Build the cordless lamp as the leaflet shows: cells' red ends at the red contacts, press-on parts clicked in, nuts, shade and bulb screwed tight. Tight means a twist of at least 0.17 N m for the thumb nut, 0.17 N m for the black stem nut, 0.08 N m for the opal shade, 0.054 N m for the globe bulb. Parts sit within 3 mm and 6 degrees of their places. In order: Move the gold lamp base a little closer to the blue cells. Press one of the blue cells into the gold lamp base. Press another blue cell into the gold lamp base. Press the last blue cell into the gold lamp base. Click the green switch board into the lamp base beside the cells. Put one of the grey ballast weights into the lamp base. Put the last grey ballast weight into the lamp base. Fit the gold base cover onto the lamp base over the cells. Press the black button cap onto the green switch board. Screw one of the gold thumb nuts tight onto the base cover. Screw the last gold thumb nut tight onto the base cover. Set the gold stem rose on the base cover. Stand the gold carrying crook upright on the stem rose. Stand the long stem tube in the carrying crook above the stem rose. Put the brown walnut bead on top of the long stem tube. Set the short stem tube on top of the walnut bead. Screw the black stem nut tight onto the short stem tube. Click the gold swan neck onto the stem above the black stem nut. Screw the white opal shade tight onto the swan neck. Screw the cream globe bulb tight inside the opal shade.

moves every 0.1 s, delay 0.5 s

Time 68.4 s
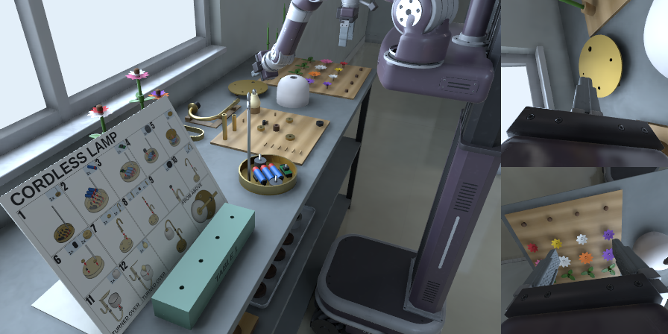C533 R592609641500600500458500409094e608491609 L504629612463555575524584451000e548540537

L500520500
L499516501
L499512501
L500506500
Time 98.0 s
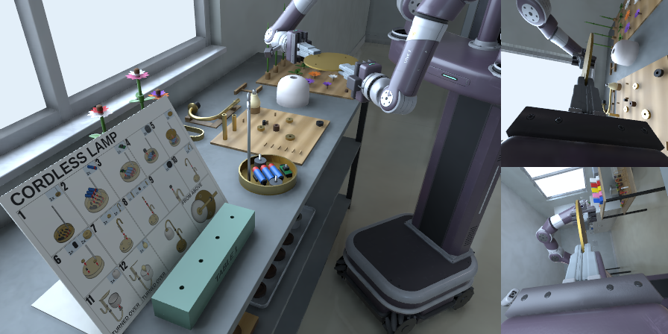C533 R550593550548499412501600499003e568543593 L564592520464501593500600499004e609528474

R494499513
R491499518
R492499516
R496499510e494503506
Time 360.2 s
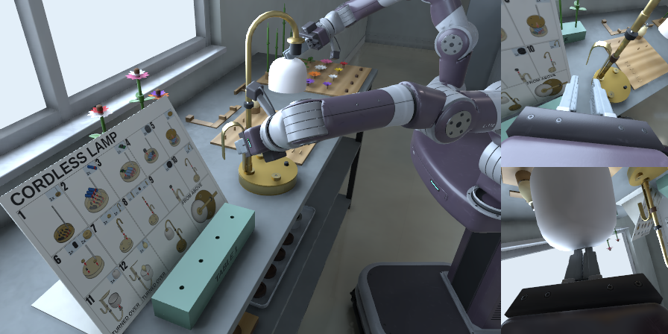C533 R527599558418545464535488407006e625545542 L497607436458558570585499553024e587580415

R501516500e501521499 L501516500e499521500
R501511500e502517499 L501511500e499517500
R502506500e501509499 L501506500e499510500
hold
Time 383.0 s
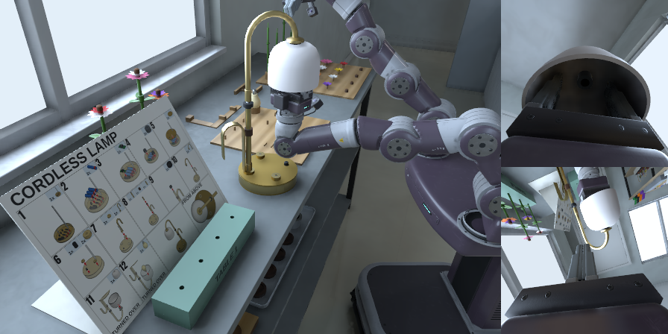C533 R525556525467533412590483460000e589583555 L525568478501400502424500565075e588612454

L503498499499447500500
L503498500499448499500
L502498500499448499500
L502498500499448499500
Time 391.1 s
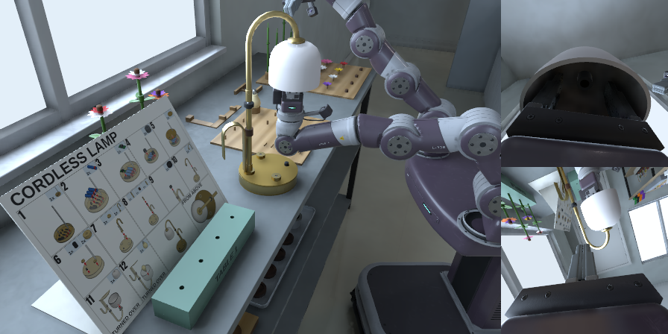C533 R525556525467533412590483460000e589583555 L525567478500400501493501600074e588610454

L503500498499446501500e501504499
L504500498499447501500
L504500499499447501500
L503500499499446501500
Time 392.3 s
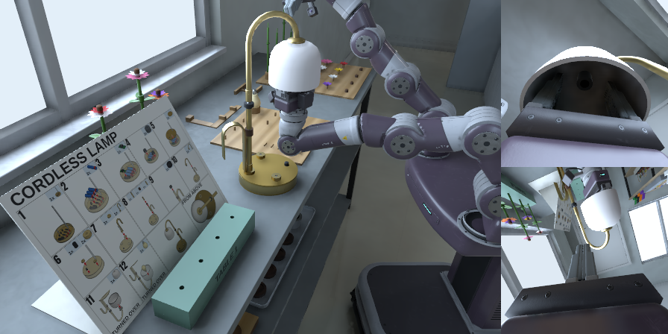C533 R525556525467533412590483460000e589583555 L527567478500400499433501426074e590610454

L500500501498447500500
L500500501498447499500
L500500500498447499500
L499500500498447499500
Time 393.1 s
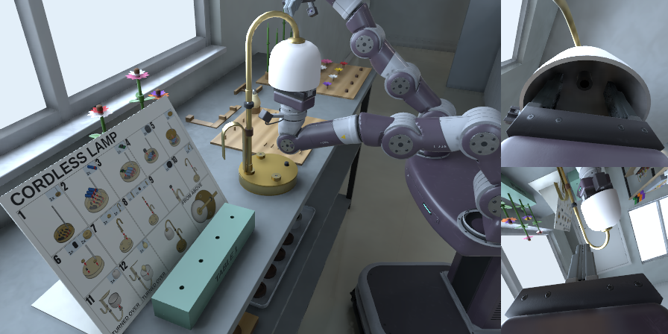C533 R525556525467533412590483460000e589583555 L527567479501400499578502438074e589610455

L499500498499447499500
L499500497499451499500
L500500497500470498500
L501500498500490499490
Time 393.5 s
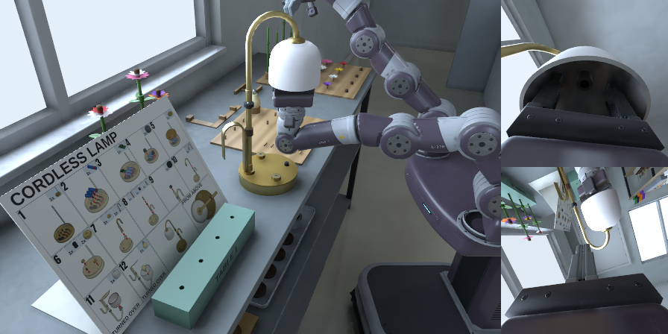C533 R525556525467533412590483460000e589583555 L526567479502400499599502514074e588611455

L501500498500499499490
L501499499500504499490
L502498500500521499500
L502498500500540499500
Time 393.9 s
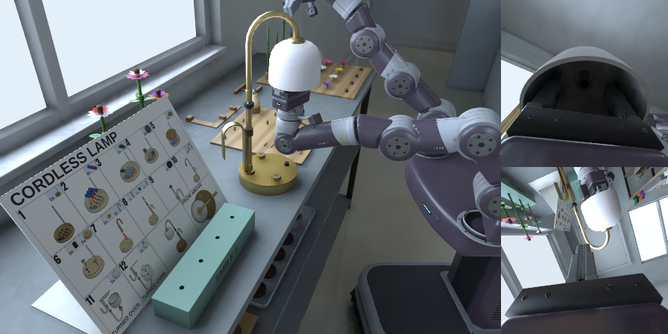C533 R525556525467533412590483460000e589583555 L526567479501400500563501577074e588612455

L502499499500548499500
L502499499501549500500
L503499499501549500500
L503499499500549499500
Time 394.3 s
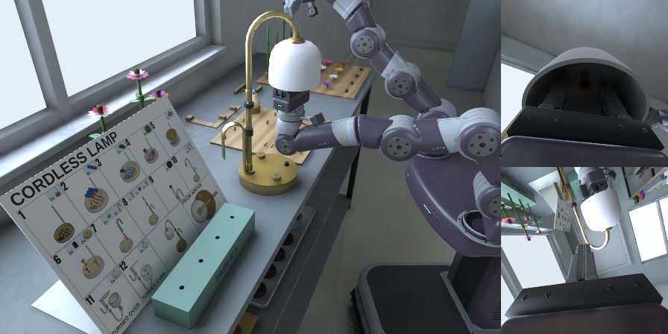C533 R525556525467533412590483460000e589583555 L526567479500400500570501571054e588611455

L503499499500548499500
L502499498501549500500
L502499498501549500500
L502499498500546500500
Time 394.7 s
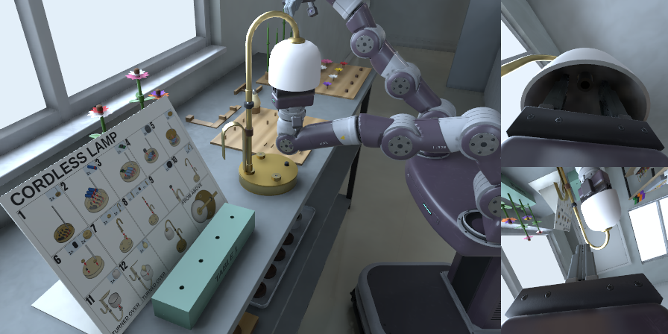C533 R525556525467533412590483460000e589583555 L526567479500400500600500505054e589611455

L502499498500528500500
L502499498500510500526
hold
L501499499500499500500
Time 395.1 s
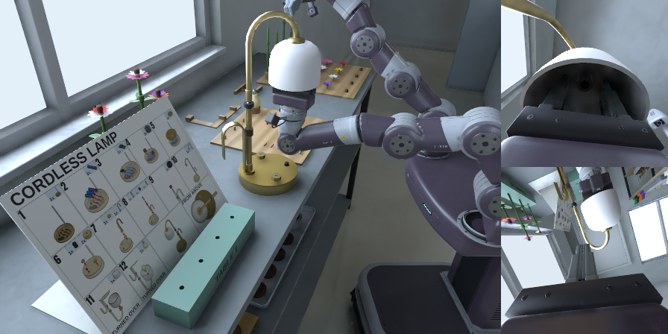C533 R525556525467533412590483460000e589583555 L527567479500400500582500443054e589610455

hold
hold
hold
hold
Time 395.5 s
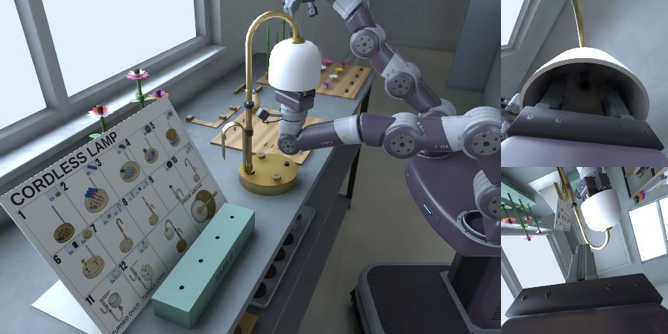C533 R525556525467533412590483460000e589583555 L527567479500400500558500418070e589610454

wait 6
L501500499500483500500
L501500499500465500500
L501500499500459501500
L500500499500458501500
L500500499500458501500
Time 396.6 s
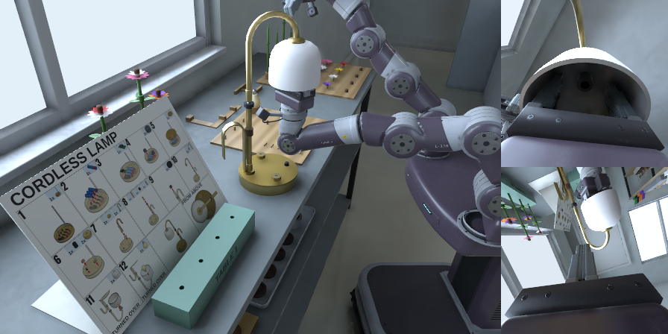C533 R525556525467533412590483460000e589583555 L527566479500400500559500419074e589610454

L501500498499458501500
L501500498499459501500
L501500498499462501500
L501500498499476501500
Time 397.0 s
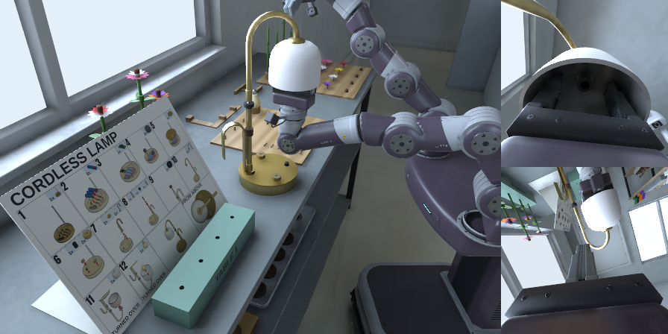C533 R525556525467533412590483460000e589583555 L527566479500400500593500464074e589610455

L502500498499491501500
L502500499
hold
hold
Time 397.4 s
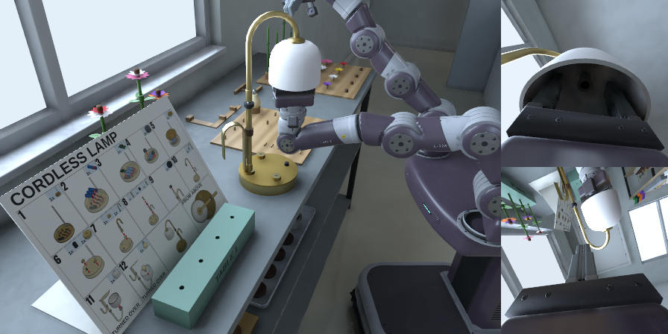C533 R525556525467533412590483460000e589583555 L526566479500400500597500524074e589610455

L502500499499499501490
L502500499499499501490
L502499499499499501490
L502498499500499500488
L501499499500500500500
hold
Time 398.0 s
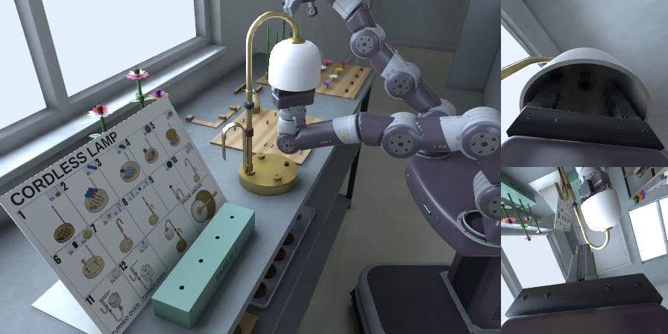C533 R525556525467533412590483460000e589583555 L526566479500400500595500531074e589610455

hold
L502499499500497500500
L502500499500493500500
L501505499498488497500e507504497
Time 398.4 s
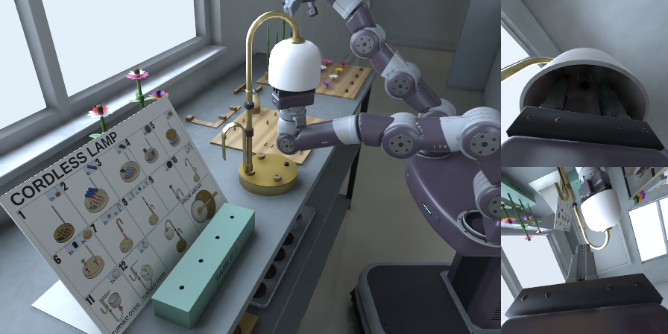C533 R525556525467533412590483460000e589583555 L526567479500400500595500532052e589610455

L501511499495483492478e516504493
L502518498491481484500e528494489
L502525498488482477500e537482486
L502529499487489473500e538472486
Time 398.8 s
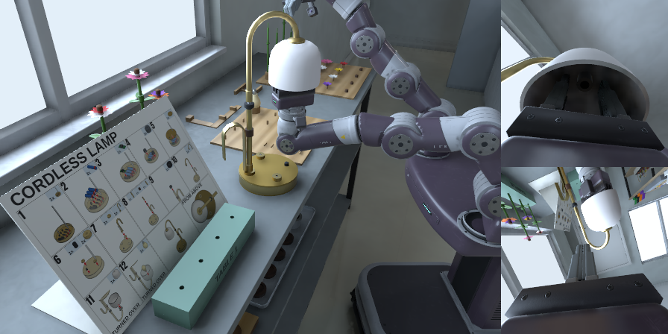C533 R525556525467533412590483460000e589583555 L526567479500400500594500533052e589610455

L502532499488496471500e535465487
L506536497489500471500e533463487
L513536494490500473500e530465488
Re498503501 L523525490493500482500e524467490
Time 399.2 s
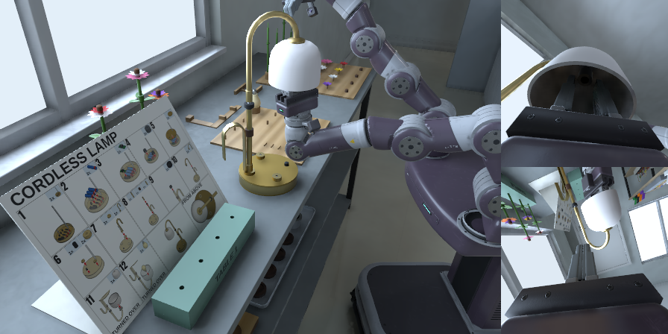C533 R525556525467533412590483460000e589583555 L526573479480402508581489557030e601607450

Re499502500 L531511488497500492500e515470494
Re500501500 L527502489e508478497
Re501500500 L518498492e503487498
L509497496501501501500e500494500
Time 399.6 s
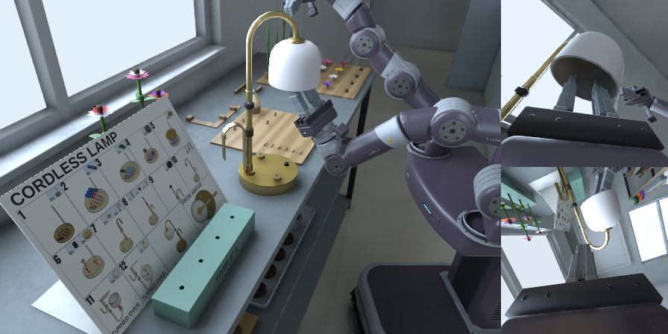C533 R525556525467533412590483460000e588584555 L528589478441423523567468567030e616591444

Re500500500
Re500501500 L501498499
Re500501500
Re501500500
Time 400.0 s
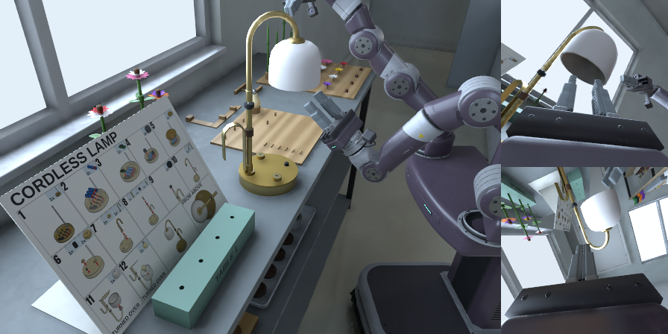C533 R525556525467533412590483460000e588584555 L539594474431432526562463569030e621581442

hold
R500501500e502498499
R498509503502501498500e511487495
R496520506504501496500e512485494
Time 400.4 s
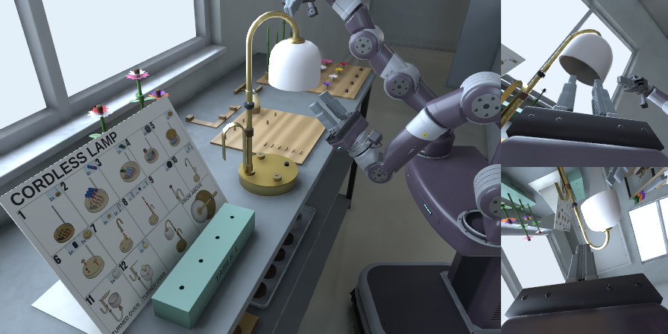C533 R525556525467533412590483460000e588584555 L540594473432432526563463568030e621581442

R493532509506501494500
R490543513507501492527 L501499500
R491548515508501490500
R494549515509500490500
R499549513509499490500
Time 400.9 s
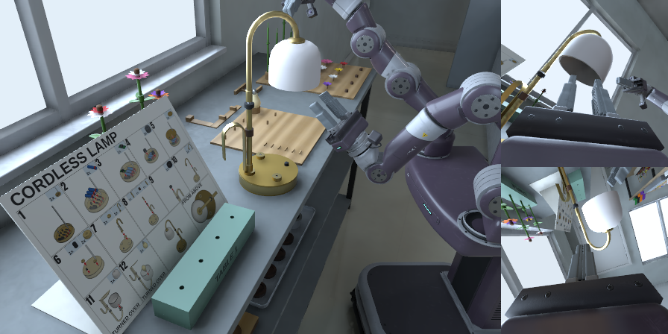C533 R524559526467535412590482459000e592580554 L540594473432432526563463568030e621581442

R504549512509498490500
R508549512509498490500
R508547513509499490500
R498541520509507495500
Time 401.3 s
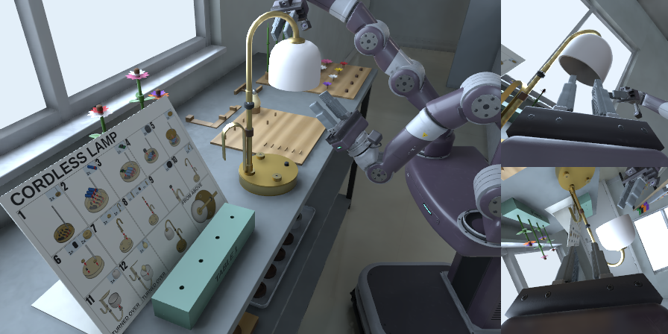C533 R519578532472548417586475456027e590582554 L540594474432432526563463568030e621581442

R486533528509516501500
R479523537509523505500
R477515544510528508500
R481511550512529510500
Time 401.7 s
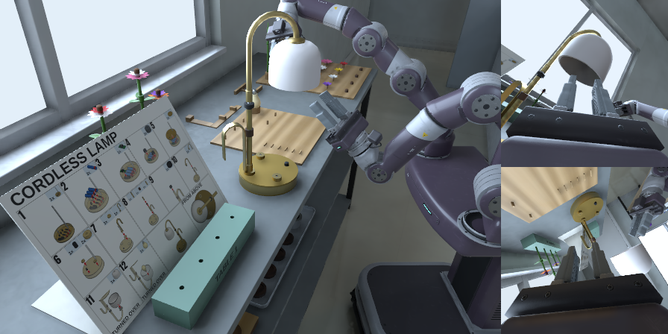C533 R521601538482562423583468455027e591582554 L540594474432432526563463568030e621581442

R487510551513528510500
R492510545511524508500
R495510535509518506500
R494510519506511503500
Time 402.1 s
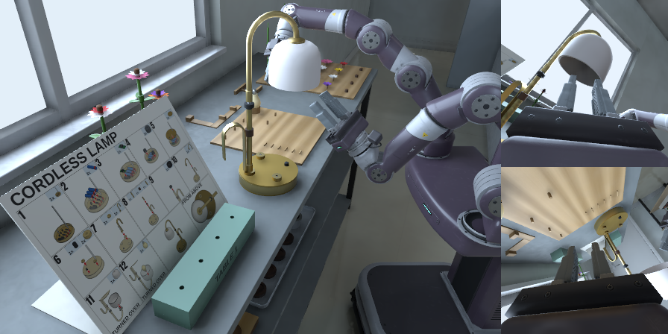C533 R515613550467569435572474436027e594580555 L540594474432432526563463568030e621581442

R493509505e498506498 Le500499500
R495504499
hold
R501497499
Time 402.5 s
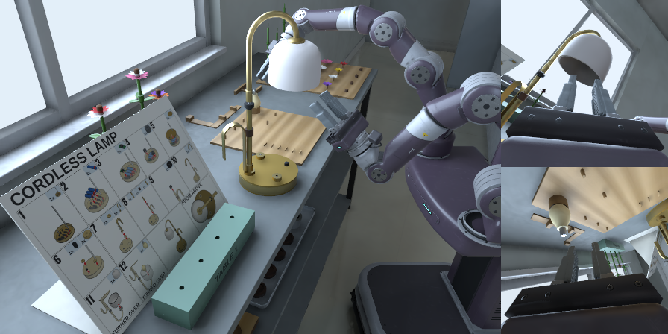C533 R509619571439571466543494410027e603574554 L540594474432432526563463568030e621581442

hold
R500500499
R496504499
R492508498500501501500
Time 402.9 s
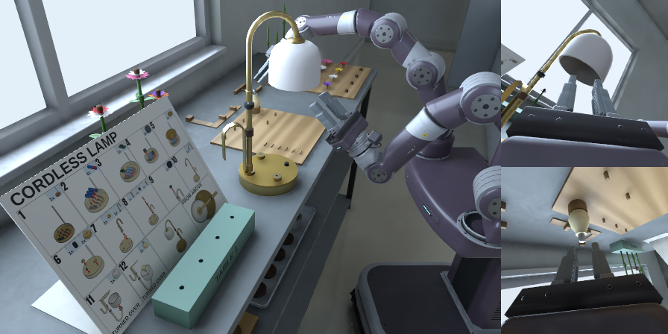C533 R506624576434571475535499406027e603575554 L540594474432432526563463568030e621581442

R490511497
R491512496
R493510497
R495507497
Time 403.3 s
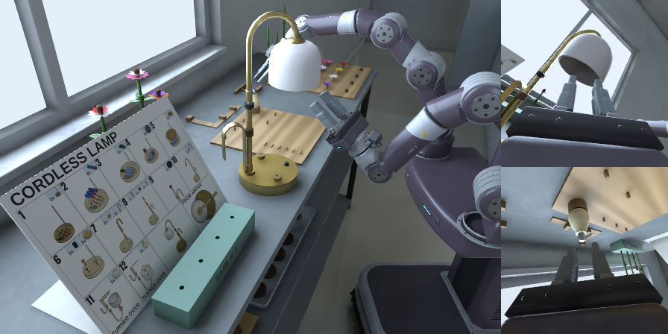C533 R506624575434571475535500406027e602576554 L540594474432432526563463568030e621581442

R498503498
hold
hold
R501499499501500500482
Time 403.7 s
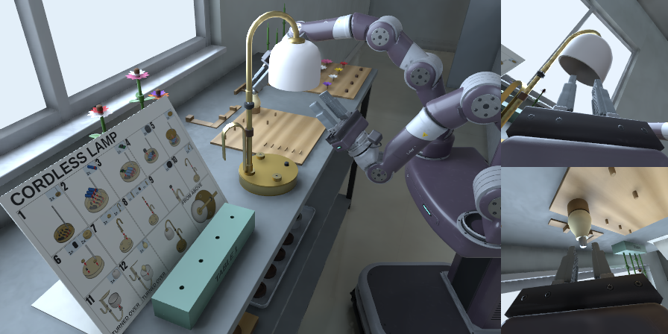C533 R502629574433570476534500406027e599578554 L540594474432432526563463568030e621581442

hold
hold
R501498500
hold
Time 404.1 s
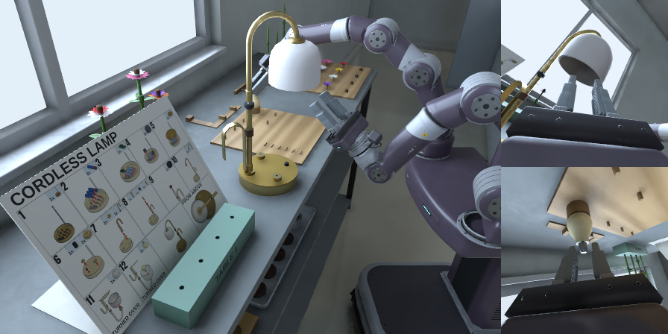C533 R501631574433570476534500406027e598579554 L540594474432432526563463568030e621581442

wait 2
R501488499e500499500 L497502506500507495500e496494500
R501476497498500500500e501498499 L493506514500515490500e492488500
R505467485490499498500e501496500 L491510521500523485500e487484499
R510464472481497495500e500499501 L489513528500529481532e483483498
